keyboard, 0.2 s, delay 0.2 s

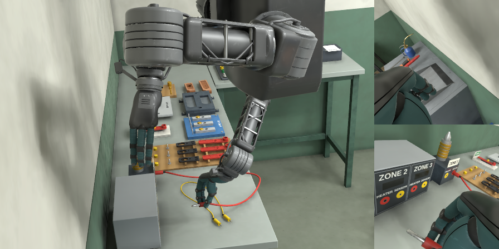R -12 965 1440, -25 96 -15, -50 1 87, 9, tips 15 35 124, 23 59 125, 5 59 125, -10 36 64. L -154 569 1102, -10 99 11, 8 -11 99, 96, tips 15 12 123, 21 -106 124, 4 -106 125, -13 -107 122. Base. Camera 1050, -3 42 90, 100 7 0

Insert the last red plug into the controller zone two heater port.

R> a17 f9 w2 i1 e8 l1 x9
